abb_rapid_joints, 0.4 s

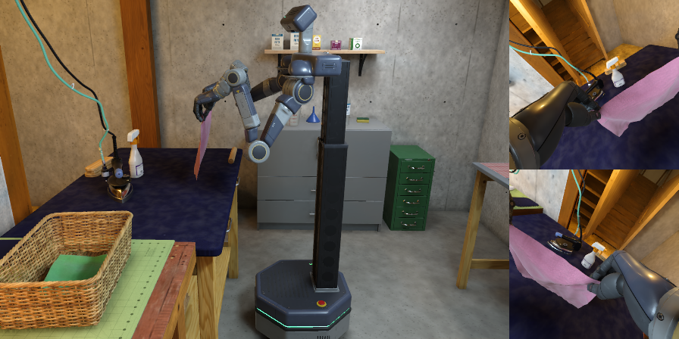R joints 30 70 -60 119 41 -94 60, 471 -47 1191, 18 21 -96, 97 14 21, 0, tips 13 39 125, 21 48 125, 3 47 126, -13 47 122, -28 49 109. L joints 27 44 -16 121 36 -110 14, 471 190 1191, 18 -23 -96, -97 13 -21, 0, tips 15 -42 125, 21 -53 126, 4 -50 126, -13 -47 122, -28 -49 110. Torso joints 681. Base. Camera 270 1839 1511, -1 -95 -32, -100 1 0
T_ROB_R: MoveAbsJ [30.0,69.8,-60.3,118.9,41.3,-94.4,60.5], vmax, fine, tool0;
T_ROB_R: g_MoveTo 0.0;
T_ROB_R: Set_thumb [13.4,38.6,125.0];
T_ROB_R: Set_index [21.0,48.2,124.9];
T_ROB_R: Set_middle [3.1,47.5,125.6];
T_ROB_R: Set_ring [-12.7,47.3,121.8];
T_ROB_R: Set_little [-27.5,48.8,109.2];
T_ROB_L: MoveAbsJ [27.0,44.0,-15.7,120.8,36.5,-110.1,14.3], vmax, fine, tool0;
T_ROB_L: g_MoveTo 0.0;
T_ROB_L: Set_thumb [14.5,-42.5,125.3];
T_ROB_L: Set_index [21.4,-52.8,126.4];
T_ROB_L: Set_middle [3.5,-50.0,125.7];
T_ROB_L: Set_ring [-12.5,-46.8,121.7];
T_ROB_L: Set_little [-27.8,-49.3,109.5];
Set_torso [681.3];
Set_base [0.0,0.0,0.0];

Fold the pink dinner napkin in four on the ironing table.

T_ROB_R: MoveAbsJ [30.0,69.7,-60.5,118.0,41.2,-93.8,60.0], vmax, fine, tool0;
T_ROB_R: Set_thumb [16.3,56.1,119.0];
T_ROB_R: Set_index [19.8,39.2,121.7];
T_ROB_R: Set_middle [4.2,42.4,123.8];
T_ROB_R: Set_ring [-12.6,47.7,121.8];
T_ROB_L: MoveAbsJ [26.8,44.2,-15.6,119.8,36.5,-109.7,14.2], vmax, fine, tool0;
T_ROB_L: Set_thumb [16.6,-60.0,118.9];
T_ROB_L: Set_index [19.9,-40.0,122.2];
T_ROB_L: Set_middle [4.1,-46.0,123.6];
T_ROB_L: Set_ring [-12.5,-47.0,121.7];
T_ROB_L: Set_little [-27.9,-49.6,109.1];
Set_base [-17.6,7.3,-2.4];
